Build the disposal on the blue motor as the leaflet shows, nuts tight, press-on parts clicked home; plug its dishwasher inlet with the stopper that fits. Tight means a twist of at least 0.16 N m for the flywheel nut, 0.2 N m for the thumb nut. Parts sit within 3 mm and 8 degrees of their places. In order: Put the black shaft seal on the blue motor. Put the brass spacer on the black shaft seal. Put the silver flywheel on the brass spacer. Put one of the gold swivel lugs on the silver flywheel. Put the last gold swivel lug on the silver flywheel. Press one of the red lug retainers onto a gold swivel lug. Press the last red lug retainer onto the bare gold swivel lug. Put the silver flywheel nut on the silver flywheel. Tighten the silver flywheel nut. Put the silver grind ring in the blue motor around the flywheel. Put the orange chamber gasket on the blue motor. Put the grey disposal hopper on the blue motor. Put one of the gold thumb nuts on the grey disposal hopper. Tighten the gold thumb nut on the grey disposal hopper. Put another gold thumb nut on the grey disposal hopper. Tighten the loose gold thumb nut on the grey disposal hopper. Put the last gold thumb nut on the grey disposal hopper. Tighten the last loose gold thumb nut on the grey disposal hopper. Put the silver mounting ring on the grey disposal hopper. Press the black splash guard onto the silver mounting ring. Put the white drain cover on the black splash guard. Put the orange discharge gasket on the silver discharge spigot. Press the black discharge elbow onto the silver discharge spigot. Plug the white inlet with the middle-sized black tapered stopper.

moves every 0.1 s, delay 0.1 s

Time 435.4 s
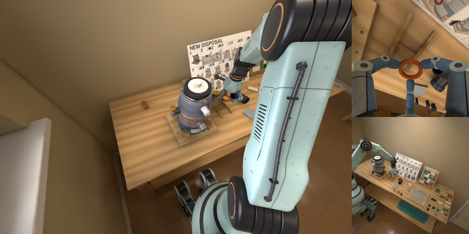C557 R567643375500600500589500545047t500468633i527516632m473516633e551525311

R476506496500505501500
R480512498500503500500
R486513498500502500500
hold
hold
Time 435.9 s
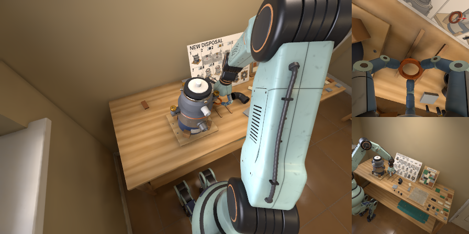C557 R557647374500600500592500539047t500468633i527516632m473516633e547525311

hold
hold
R499509500
R499516500
R499518500
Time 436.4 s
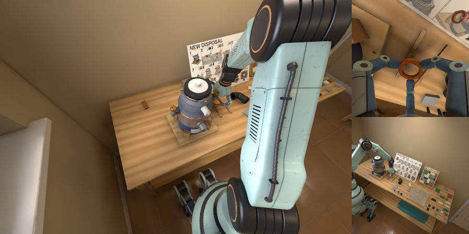C557 R557650374500600500592500539047t500468633i527516632m473516633e547526312

R500515500
R500511500500500499500
R500508500
R500507500
R500507500
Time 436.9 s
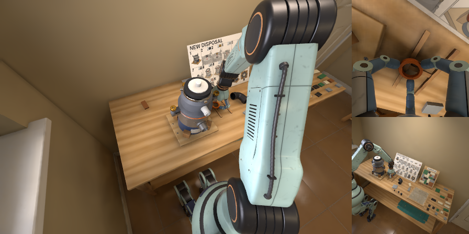C557 R557656374500600500592500539047t500468633i527516632m473516633e547529316

R500505500
hold
hold
hold
R499493500
R496484501
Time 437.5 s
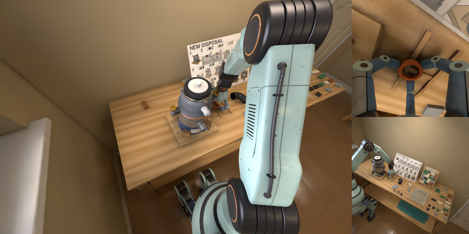C557 R557658374500600500592500539047t500469632i527516632m473516633e547530317

R488470502
R480458504
R473449506
R470445507
R469444506
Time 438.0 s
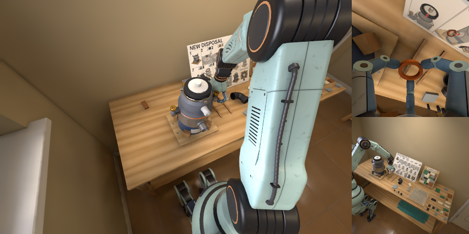C557 R549640376501600500592499539047t500469632i527516632m473516633e543523308

R470446504
R469446502499500501500
R468445501
R467446500
R466447499
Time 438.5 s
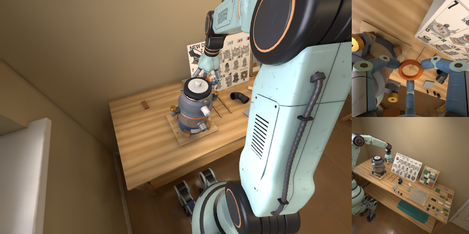C557 R532610377501600500592499539047t500469632i527516632m473516633e538516297

R461458496
R455471491
R448484485
R443494479
R443500473
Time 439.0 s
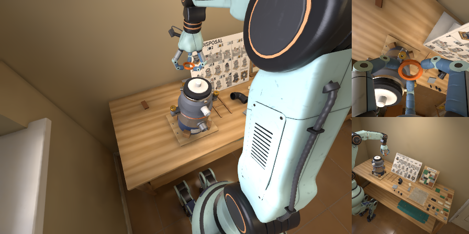C557 R509590373501600500592499539047t500469632i527516632m473516633e534514291

R445502468
R450507463
R455513460
R460520456
R464525453
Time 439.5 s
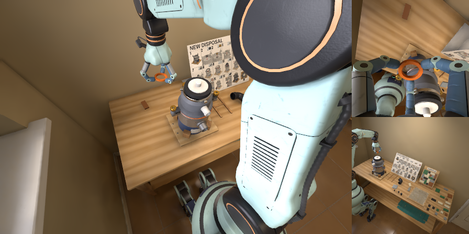C557 R482592356501600501592499539047t500469632i527516632m473516633e529512285

R470527451
R475527449
R480527447
R484527446
R489527444
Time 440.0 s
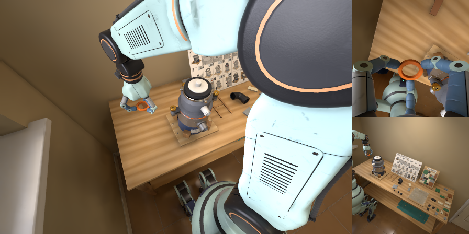C557 R466606329501600501592499539047t500469632i527516632m473516633e527510278

R494528443
R499529443
R503529444
R507529445
R510528448
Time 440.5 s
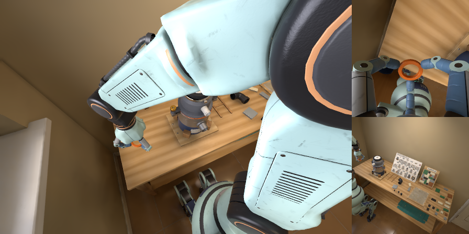C557 R463622298500600501592499539047t500469632i527516632m473516633e528508273

R507518467498500500500
R503506489
hold
hold
hold
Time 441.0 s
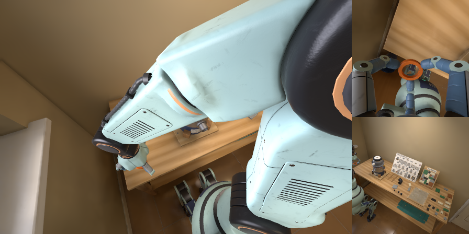C557 R466629284500600500592500539047t500469632i527516632m473516633e528508271

B499498500
B499496500
B498493500
B497489500
B495486500
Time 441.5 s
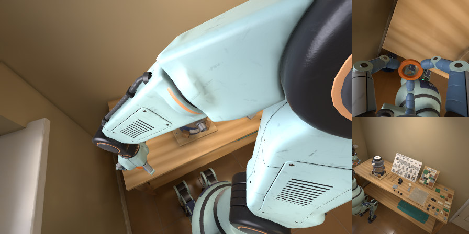C557 R466629284500600500592500539047t500469632i527516632m473516633e528508271

B495483500
B494481500
B493478499
B492475499
B491472500
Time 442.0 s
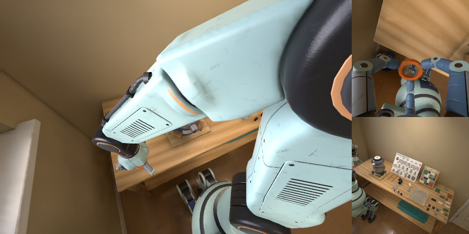C557 R466629284500600500592500539047t500469632i527516632m473516633e528508271

B491471500
B491469500
B490467499
B489465499
B488464500
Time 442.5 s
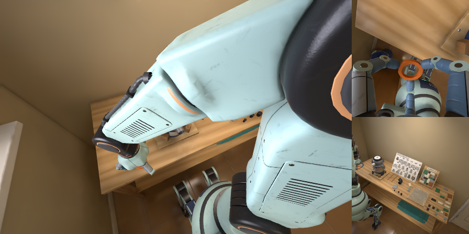C557 R466629284501600500592500539047t500469632i527516632m473516633e528508271

B488463500
B488462499
B488461499
B488461500
B488460500
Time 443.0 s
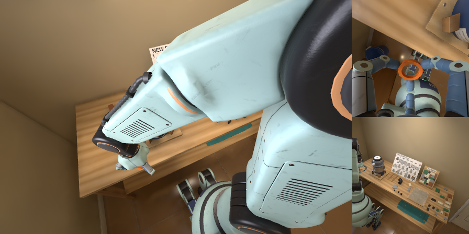C557 R466629284500600500592500539047t500469632i527516632m473516633e528508271

B488460499
B488461499
B488461500
B488462500
B488463500
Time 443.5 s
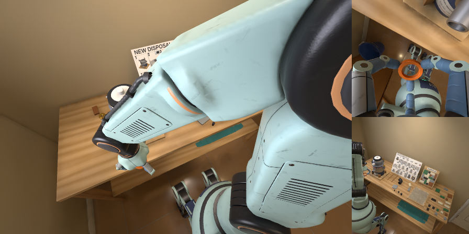C557 R466629284500600500592500539047t500469632i527516632m473516633e528508271

B489465499
B489466499
B490468500
B491470500
B491472500
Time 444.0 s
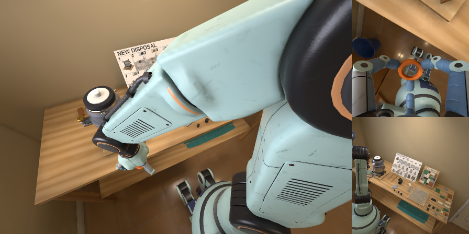C557 R466629284500600500592500539047t500469632i527516632m473516633e528508271

B492474499
B493477499
B493479500
B494482500
B495485500
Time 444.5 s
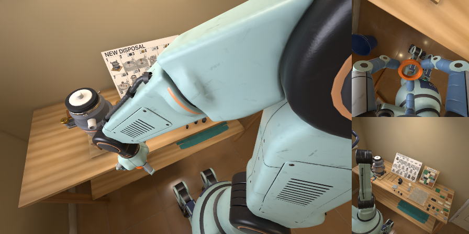C557 R466629284500600500592500539047t500469632i527516632m473516633e528508271

B497488500
B498491500
B498494500
hold
hold
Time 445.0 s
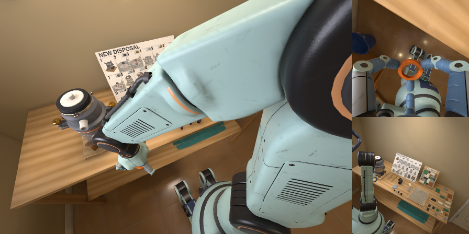C557 R466629284500600500592500539047t500469632i527516632m473516633e528508271

hold
hold
hold
R491497497500489497500
R483494494501478494500
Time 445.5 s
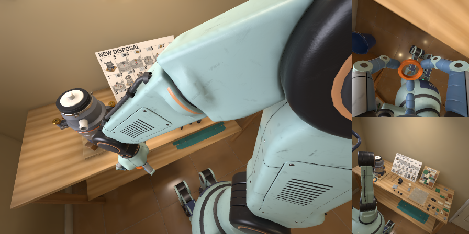C557 R466629284500600500592500539047t500469632i527516632m473516633e528508271

R481494493501474493500
R485496494501474494500
R489497497501474495500
R491498499501474495500
R493500500500474494500
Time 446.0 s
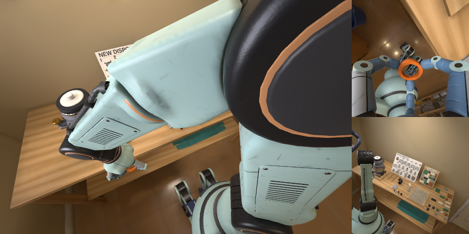C557 R458627282511599504565490575047t500469632i527516632m473516633e519510272

R495500501500474494500
R496501502501475495500
R497501502501475495500
R498501503501474494500
R498502504501474494500
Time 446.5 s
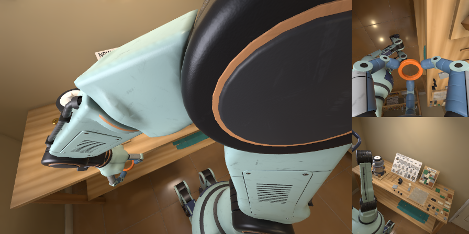C557 R456627283517598512521484596047t500469632i527516632m473516633e513512271

R498502505501475494500
R499502505500475493500
R499502506500475493500
R499502506501475493500
R499502506501475493500
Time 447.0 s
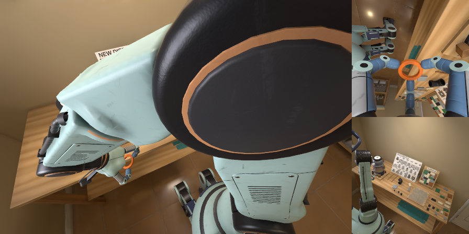C557 R455628286521595522472484595047t500469632i527516632m473516633e509514271

R499502506500475492500
R499502506500476492500
R499502506501475492500
R498502506501475491500
R498502506501476491500
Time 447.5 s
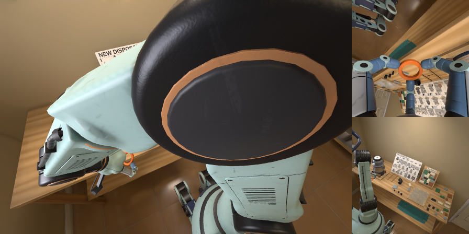C557 R454628289522592533430491571047t500469632i527516632m473516633e507515270

R498502506501476491500
R498501506500477491500
R497501506501477491500
R497502506501476490500
R497502506501477489500
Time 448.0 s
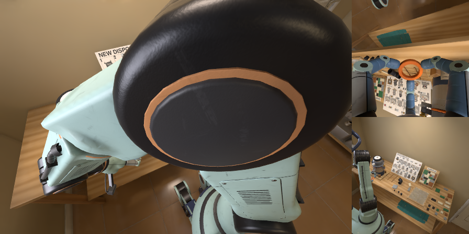C557 R453629293520587544406505533047t500469632i527516632m473516633e504516269

R496501506501477489500
R496501505502477490500
R496501505502477489500
R496501505502478489500
R495501505502478488500
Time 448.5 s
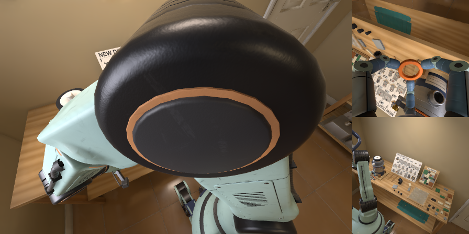C557 R451630296516582554404525490047t500469632i527516632m473516633e502517268

R495501504502478488500
R495501504503478488500
R495500504503478488500
R494500503503479488500
R494501503503479487500
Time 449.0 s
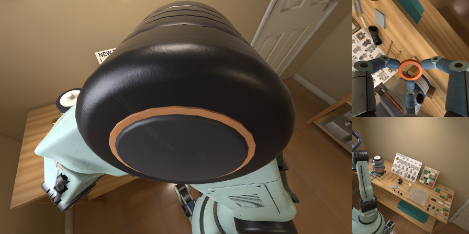C557 R448630299510577563424547455047t500469632i527516632m473516633e500518267

R494501503504479486500
R493500502504480487500
R493500502504480487500
R493500502504479486500
R492500501505480486500
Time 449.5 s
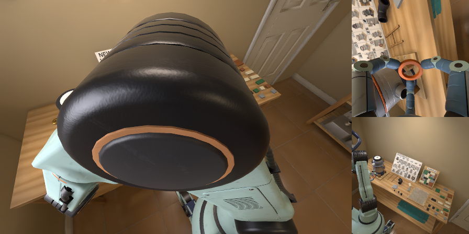C557 R444630301502571571460565436047t500469632i527516632m473516633e497520266

R492500501505480487500
R492500501506481487500
R492499500506481486500
R492500499506481485500
R492500499506481486500
